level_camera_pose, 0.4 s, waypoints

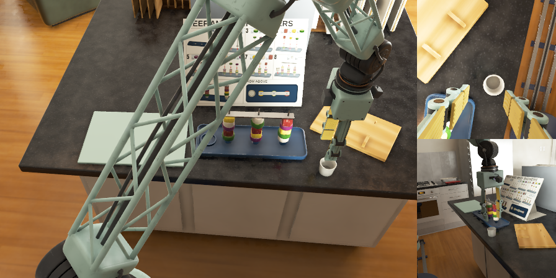R 351 903 749, -1 100 1, -3 1 -100, 68. Camera 1018, -1 76 65, 100 1 0
R588726437499600501497501400068

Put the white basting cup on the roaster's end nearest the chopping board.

R590730433500600500497500400068
